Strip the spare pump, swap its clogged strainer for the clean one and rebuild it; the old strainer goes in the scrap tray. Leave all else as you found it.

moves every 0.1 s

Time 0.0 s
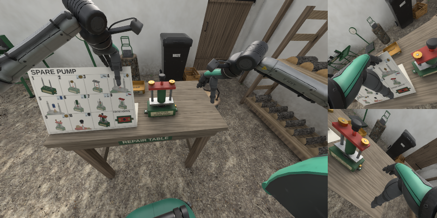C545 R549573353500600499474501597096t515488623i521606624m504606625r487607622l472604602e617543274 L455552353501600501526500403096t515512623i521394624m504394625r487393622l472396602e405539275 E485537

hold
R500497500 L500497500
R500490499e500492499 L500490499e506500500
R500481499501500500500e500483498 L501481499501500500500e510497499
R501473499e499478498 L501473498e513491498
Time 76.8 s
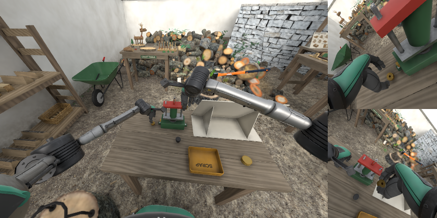C542 R523587350500600501511499599020t515530624i522564626m504567625r488560622l473562609e595551284 L478634380500600500489500401043t515482624i524424626m507424625r490460566l479461560e421578290 E505540

R522517451 L506458500t500512500i500489500m500489500
R535524462 L508445500t500510500e495483510
R544528474 L508444500m500495500e497481512
R550530485 L508444500e499481512
R551531492 L508446500
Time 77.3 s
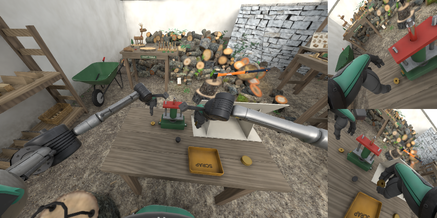C542 R540598334500600500511500599020t515530624i522564626m504567625r488560622l473562609e612553266 L482610380500600500489500401065t515494624i524413626m507413625r490460566l479461560e419571295 E505540

R551531495 L508445500
R551530495 L509445500
R552530495 L512446500
R552530495 L518448500
R552530496 L528454500
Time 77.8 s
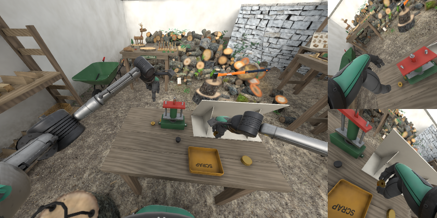C542 R565614331500600500511500599020t515530624i522564626m504567625r488560622l473562609e622549247 L487583380500600500489500401065t515494624i524413626m507413625r490460566l479461560e424562301 E505540

R551530496 L537463500e530477516
R551530496 L546477499
R549532495 L550492499
R540538496 L545512499
R529543497 L533526500
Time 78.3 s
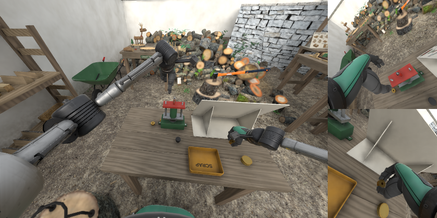C542 R588628329500600499511501599020t515530624i522564626m504567625r488560622l473562609e625546237 L507573379500600500489500401065t515494624i524413626m507413625r490460566l479461560e441554307 E505540

R514537498 L517527500
R504525500 L505518500
R499513501 L499507500
R499507500 L499503499500500499500
hold
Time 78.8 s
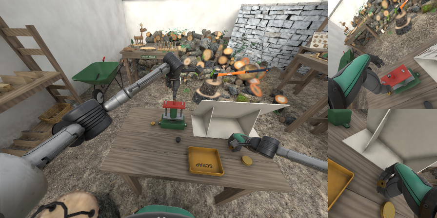C542 R593642329500600500511500599020t515530624i522564625m504567625r488560622l473562609e624551239 L513583379500600500489500401065t515494624i524413626m507413625r490460566l479461560e444557306 E505540

R500501499
Rt502512497m500493498
R500500500
hold
hold
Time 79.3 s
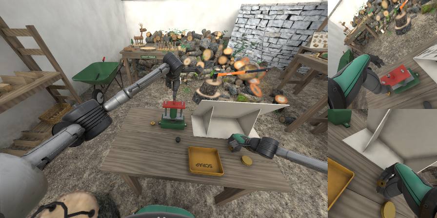C542 R593643329500600500511500599020t517530624i522564625m504566625r488560622l473562609e624551239 L513583379500600500489500401065t515494624i524413626m507413625r490460566l479461560e444558306 E505540

R499503500 L500515500
R498508500 L500531500
R497511500 L500541499
R497509500t499512497i499493498 L500538500501499500500
R498505500 L500531499
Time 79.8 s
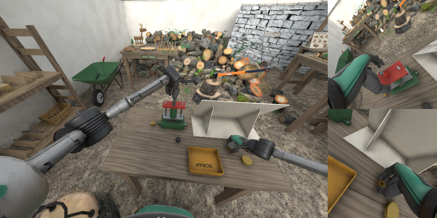C542 R592646329500600500511500599020t517530624i521564625m504566625r488560622l473562609e623553240 L513596379500600500489500401065t515494624i524413626m507413625r490460566l479461560e444563303 E505540

L499523499
L500512499
hold
hold
hold
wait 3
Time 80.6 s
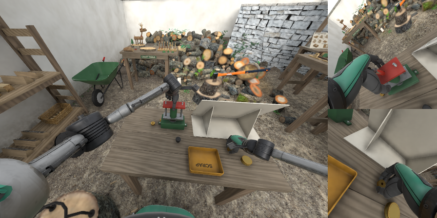C542 R592647329500600500511500599020t516529624i521564625m504565625r488560622l473562609e623553240 L513602379500600500490500401065t515494624i524413626m507413625r490460566l479461560e444566302 E505540

L500499500
Rt499513496m501495498
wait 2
Rt499507498i500497499m500497499 Lt500494500i500504500m500506500
Rt501500500i500499500m499500500 Lt500488500i500510500m500511500
Rt500499500i500501500m500501500r500501500l500501500 Lt500488500i500511500m500512500
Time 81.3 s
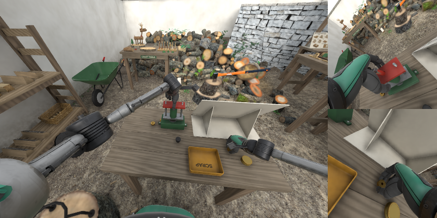C542 R592647329500600500511500599021t516529624i521564625m504566625r488560622l473562609e623553240 L513602379500600500490500401057t515489624i524417626m507417626r490460566l479461560e444566302 E505540

R500500500t500498500i500502500m500502500r500502500l500502500 Lt500489500i500503500m500500499
Rt500498500i500503500m500502500r500503500l500503500 Lt500494499i499503499m499504498
Rt500497500i500503500m500503500r500504500l500504500 Lt502475495i498512498m499513496r500500498l500499498
Rt500492500i500508500m500508500r500513500l500511500 Lt504460487i498522496m499523494r500500497l501500497
Rt499492500i500508500m500507500r500513500l500512500 Lt505456484i498525495m499525493
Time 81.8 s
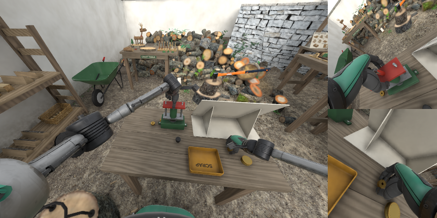C542 R592647329500600500511500599030t516524624i521568625m504570625r488565622l473567610e623553240 L513602379500600500490500401048t515483624i524420625m506420625r490460564l479461558e444566302 E505540

Rr500511500l500511500 L500499500t505455483i498527494m499526492r500500497l501499497
Ri500503500 Lt505455482r500500497l501499498
Ll500500498
Lr500500497l500500498
hold
hold
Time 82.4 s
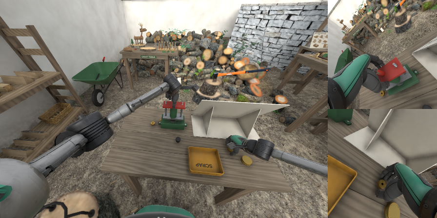C542 R592647329500600500511500599042t515518624i521575625m504575625r488576622l473578610e623553240 L513602379500600500490500401047t515483624i524420625m506420625r490460559l479460553e444566302 E505540

R500499499 Lr500499498l500499498
R500498499
hold
R500498500 Lr499499499l500499499
R500493500
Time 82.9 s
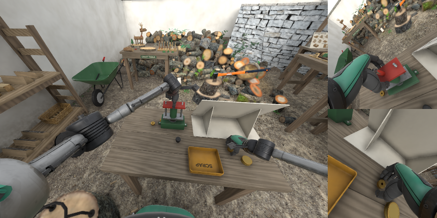C542 R592646329500600500511500599042t515518624i521575625m504575625r488576622l473578610e623553240 L513602379500600500490500401047t515483624i524420625m506420625r490459557l478459552e444566302 E505540

R499483500
R499477500 Lr500499499
R500476500
R500481499
R500488500
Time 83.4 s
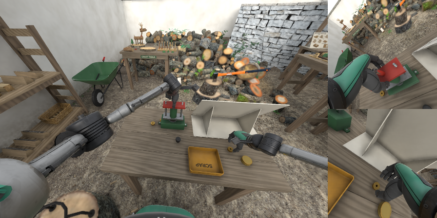C542 R592636329500600500511500599042t515518624i521575625m504575625r488576622l473578610e625549237 L513602379500600500490500401047t515483624i524420625m506420625r490458556l478458551e444566302 E505540

R500495500
R500497500
hold
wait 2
Rt500499500i500502500
Rt500493501i500509502m500505501r500494498l500498500
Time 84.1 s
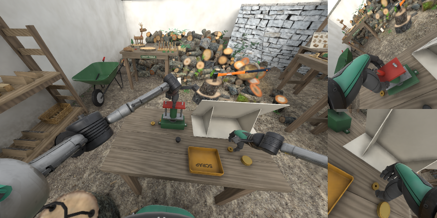C542 R592635329500600500511500599042t515518624i521575625m504575625r488576622l473578610e625548237 L513602379500600500490500401047t515483624i524420625m506420625r490458556l478458551e444566302 E505540

Rt500482501i501520501m501515501r501477487l502484496
Rt500474499i502525499m502525501r502467467l506466481
Rt500476497i502520497m502525499r502471453l506463459
Ri502512498m501517499r501487459l503477458
Rm501508499r501497477l500495471
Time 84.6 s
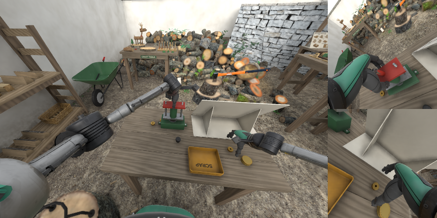C542 R592635329500600500511500599096t515490623i523604625m506604626r490540575l478537573e625548237 L513602379500600500490500401047t515483624i524420625m506420625r490458556l478458551e444566302 E505540

Rt500498500l501501490
Rl500501496
Rr500500498l501500497
R497496500t500508502i500494501m500497500 L500497500t504455482r500499499e498496502
R487480502t500512502i500489501m500492500 L500487500
